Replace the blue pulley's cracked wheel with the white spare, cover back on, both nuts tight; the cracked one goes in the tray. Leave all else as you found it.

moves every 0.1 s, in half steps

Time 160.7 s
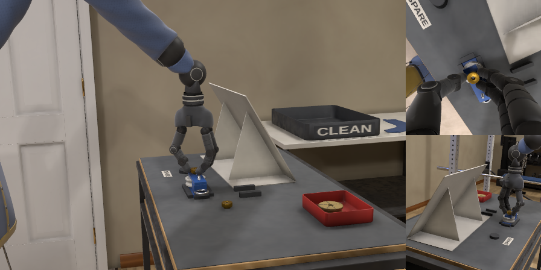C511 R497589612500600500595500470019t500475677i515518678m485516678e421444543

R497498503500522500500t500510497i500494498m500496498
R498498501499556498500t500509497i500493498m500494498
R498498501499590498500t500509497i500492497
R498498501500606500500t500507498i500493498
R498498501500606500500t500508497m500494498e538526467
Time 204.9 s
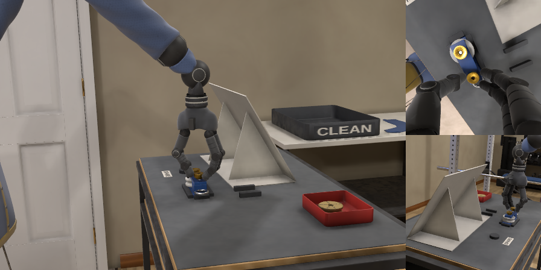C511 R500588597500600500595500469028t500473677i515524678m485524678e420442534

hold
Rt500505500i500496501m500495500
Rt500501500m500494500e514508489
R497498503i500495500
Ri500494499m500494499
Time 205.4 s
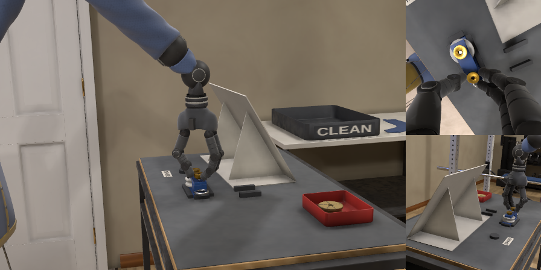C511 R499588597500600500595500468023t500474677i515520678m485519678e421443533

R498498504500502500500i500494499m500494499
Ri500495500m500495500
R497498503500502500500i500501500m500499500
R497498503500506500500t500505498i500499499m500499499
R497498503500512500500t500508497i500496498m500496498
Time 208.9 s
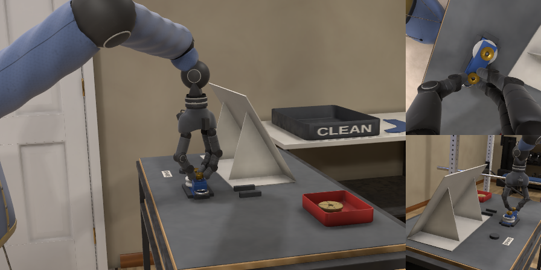C511 R499589597500600501586499552017t500477676i515516677m485516678e458485497

R498498501500520500500
hold
Rt500504498i500497499m500495498
Rt500503499m500496499
Rt500501500i500499500m500499500e495490507
R497496503500496500500t500499500i500501500m500501500e489480509
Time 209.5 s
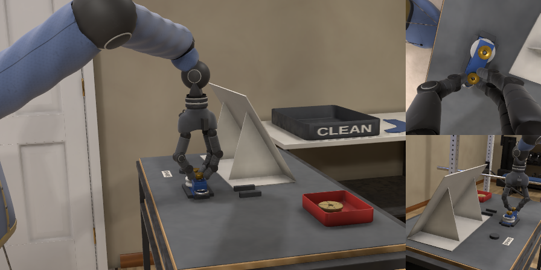C511 R500589597500600501587499549018t500476676i515516677m485516678e458485497

R497496503500486500500t500499500i500502500m500502500
R498498501500470500500t500497500i500504500m500504500
R498498501500442500500t500497500
R498498501500416500500i500503500m500503500e488478510
R497498503500404500500t500500499i500504500m500505500
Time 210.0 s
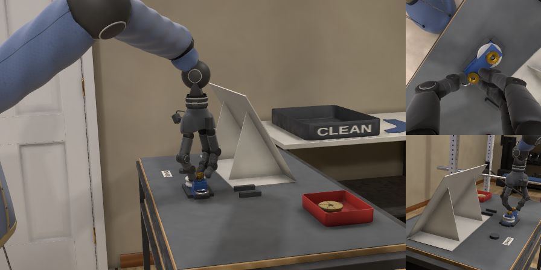C511 R500589597500600501559499580025t500472677i515520678m485521678e455480499

R497496503499402498500t500502500i500504500
R498498501500402500500e485474510
R497498500500400500500
R498496501500402500500
R498498501500402500500e483476514
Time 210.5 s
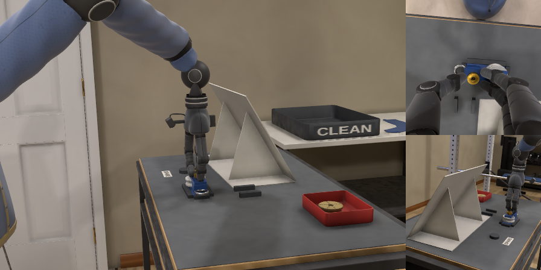C511 R499589597500600500470500596027t500474677i515524678m485525678e451473502

R498498501500402500500
R497496503502402499500e480472516
R498496501502402499500
R498496501500402500500
R498498501500402500500e479474522
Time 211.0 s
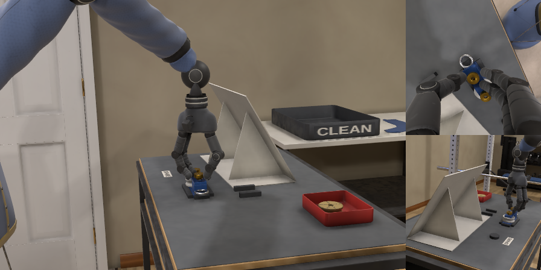C511 R499589597500600500406500533028t500474677i515524678m485525678e445465506

R500498503500400500500
R498496501500398500500
R497498500502398499500e478472523
R497498500502398499500
R497496503500398500500
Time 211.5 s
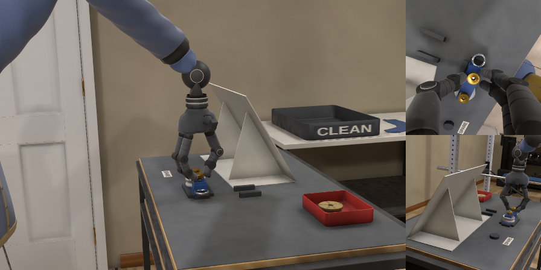C511 R499589597500600500419500442028t500474677i515524678m485525678e437456513

R498498504500398500500e475476530
R498498501502396499500
R498496501502396499500
R498496501500398500500e473476537
R498498501500398500500
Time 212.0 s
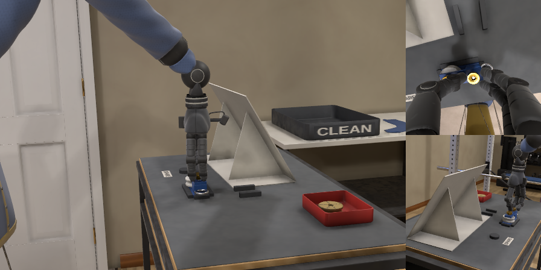C511 R500589597500600500503500400028t500474677i515524678m485525678e430449522

R497498503500396500500
R498496501500398500500e473482537
R498498501500400500500
R498498501500400500500
R497498500500408500500
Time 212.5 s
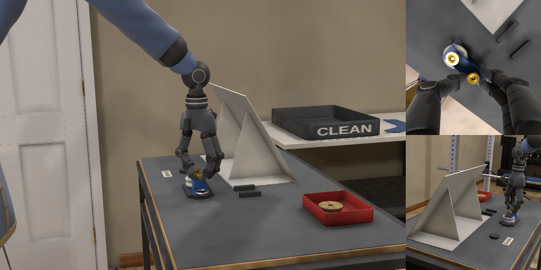C511 R499589597500600500584500446028t500474677i515524678m485525678e421443533

R498496501502444499500
hold
R500498500500498500500
R498498501
Ri500496500m500495500
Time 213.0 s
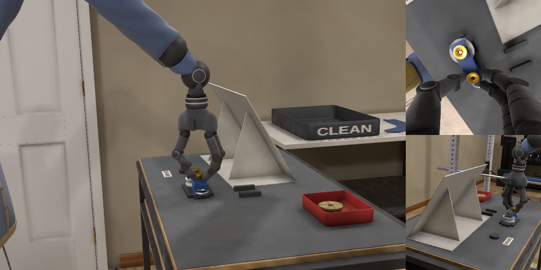C511 R500589597501600500595499469028t500474677i515524678m485525678e419442535

hold
Ri500496500m500495500e516508487
Ri500496500m500495500
Ri500496500m500495500e521512481
R498498504500502500500i500496500m500495500
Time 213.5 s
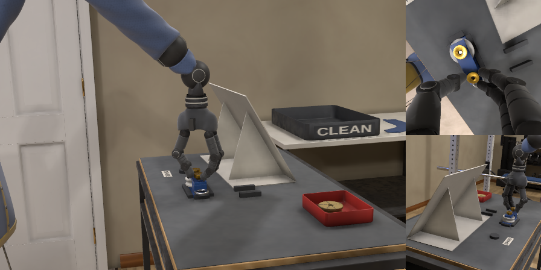C511 R499589597501600500595499469021t500474677i515519678m485518678e422443532

Ri500496500m500494500e519514482
R497498503500502500500i500496500m500500499
R497498503500504500500i500499500m500501499
R497498503500512500500t500504499i500499499m500496498
R497498503500524500500t500507498i500497498m500493498
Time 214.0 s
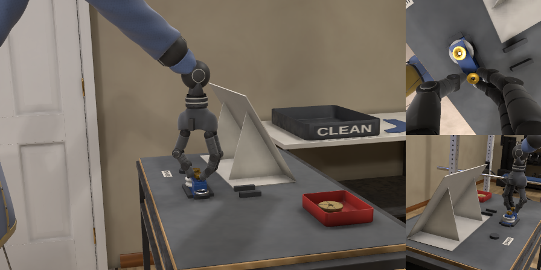C511 R500589597501600501593500464020t500474677i515517678m485517678e424445529

R497498503500554500500t500505499m500494499
R497498503500586500500t500506498i500496498m500494498
R498498501500600500500i500495499m500493498
R498498504498604501500t500507498m500492498e535528470
R498498504498604501500t500508497i500494498
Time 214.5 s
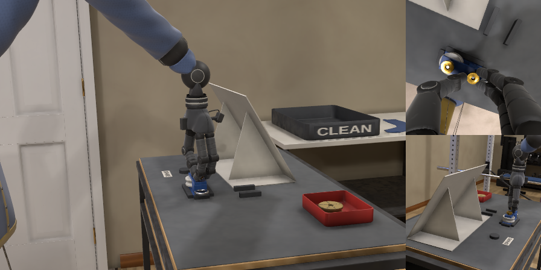C511 R500589597500600501542501409017t500476676i515516678m485515678e431450520

R498498504499602498500m500492497
R498498501499602498500e530530471
R497498503500604500500
R498498504500604500500
R500498503500602500500e531532478
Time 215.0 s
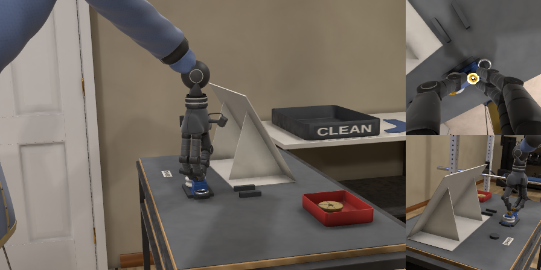C511 R499589597500600501449501414017t500476676i515515677m485515678e439458512

R500496503500602500500
R498498504500602500500
R497498503500600500500e527532483
R497498503498598501500
R497498503497598500500
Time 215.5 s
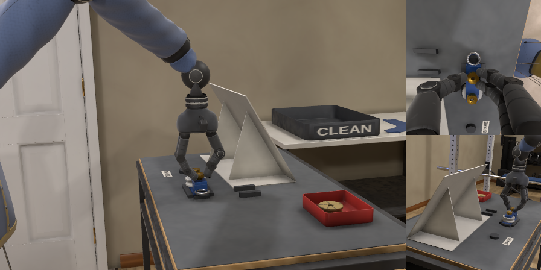C511 R499589597500600501400500492017t500476676i515515677m485515678e446466506

R498498501499598498500e524532486
R497496503500598500500
R498496501500598500500e523532487
R498498501500598500500
R497496503500598500500e521530491
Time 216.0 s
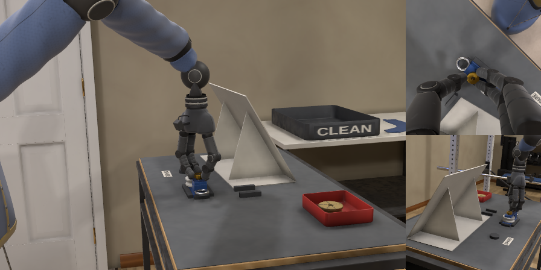C511 R499589597501600501434500575017t500476676i515515677m485515678e451474501

R500498503500598500500
R498498501498598501500e519530495
R498496501498598501500
R497496503500598500500e518530493
R497498503500598500500i500496499m500492497
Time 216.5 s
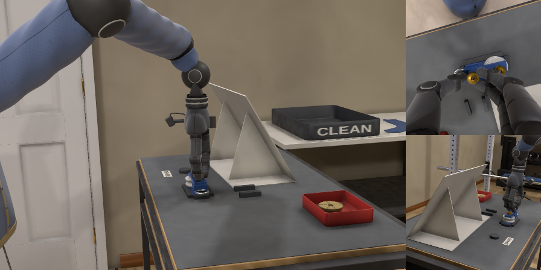C511 R500589597500600501521499598017t500476676i515515677m485515678e456482498

R497498503500600500500e516528495
R498496501500600500500
R497496503500592500500
R497498503498560501500
R497496503498522501500
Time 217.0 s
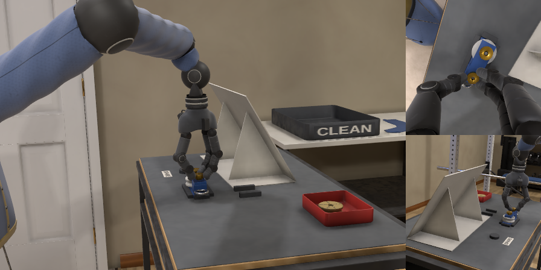C511 R500589597500600501586499551017t500476676i515515678m485515678e460488497

Rt500506498i500497499m500493497
Rt500505499i500498499m500494498
Rt500504499e498496501
Rt500502500i500499500m500498500e495488504
R497498503499498498500t500500499i500501500m500501500e492482506
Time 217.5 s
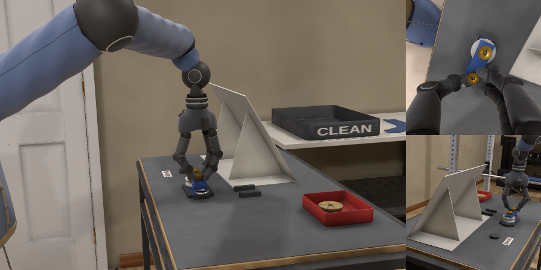C511 R500589597500600500587500550018t500475676i515516678m485516678e459487497

R497498503499486498500t500498500i500502500m500502500e488476507
R497498503500472500500t500497500i500503500m500503500
R498498501500446500500t500497500i500503500m500503500
R498498501500418500500t500498500m500502499
R498496501500406500500t500501500i500502500m500502499
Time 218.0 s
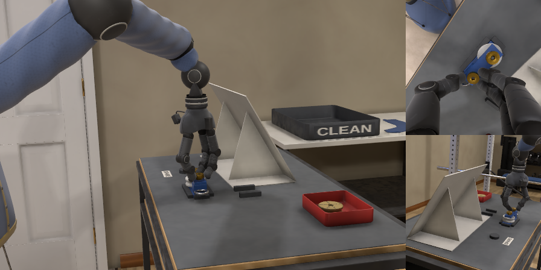C511 R499589597501600500560500580025t500472676i515519678m485519678e456481499

R497496503500404500500t500503500i500505500m500505500
R498498501500402500500t500502500e486478508
R498498501500402500500
R498496501500402500500i500502500m500502500e483474511
R498498501500402500500
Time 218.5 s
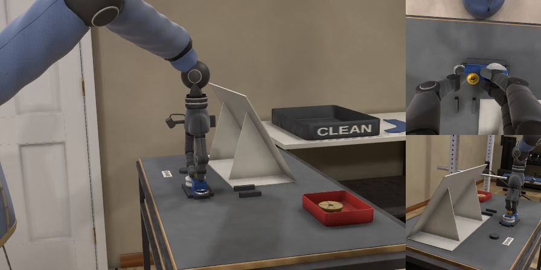C511 R499589597500600500472500596027t500474676i515524678m485524678e452475501

R498498501500400500500e483474514
R497498503500402500500
R497496503500402500500e481474515
R498498501500402500500
R500496503502404499500e480474516
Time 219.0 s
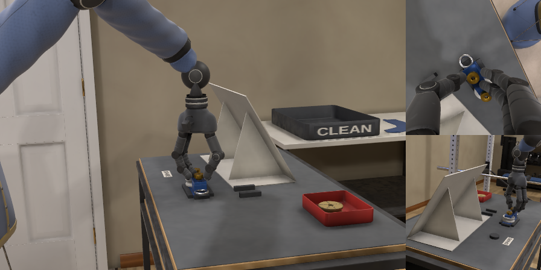C511 R499589597500600500406500535028t500474676i515525678m485525678e447467505

R498498501502400499500
R498496501500398500500e478472520
R498498501500400500500
R497496503500398500500e476472524
R497498503500398500500
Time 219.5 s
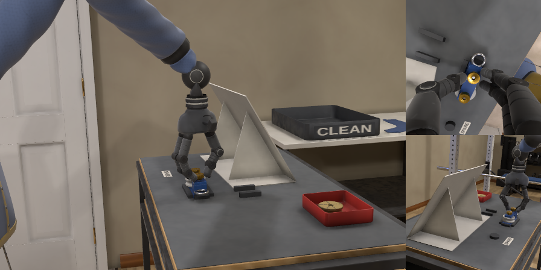C511 R499589597500600500417500444028t500474676i515525678m485525678e440459511

R498496501502398499500e474472526
R498498501502396499500
R498496501500398500500
R498496501500398500500
R498498501500396500500e473476534
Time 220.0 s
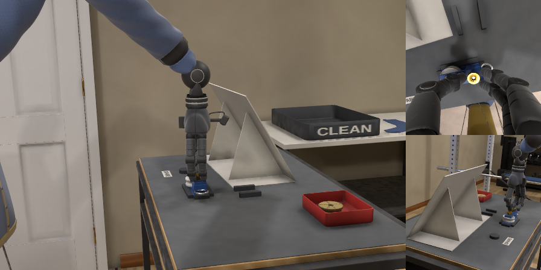C511 R499589597500600500500500400028t500474676i515525678m485525678e432451519

R498498501500398500500
R498496501500398500500
R498496501502398499500e473480537
R498498501500396500500
R498498501500404500500
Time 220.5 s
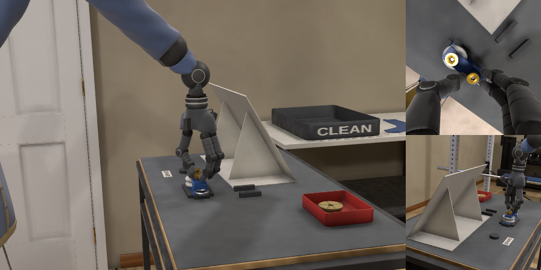C511 R500589597501600500583499445028t500474676i515525678m485525678e423444530

R498498501500442500500
hold
hold
hold
R497498503i500495500m500495500
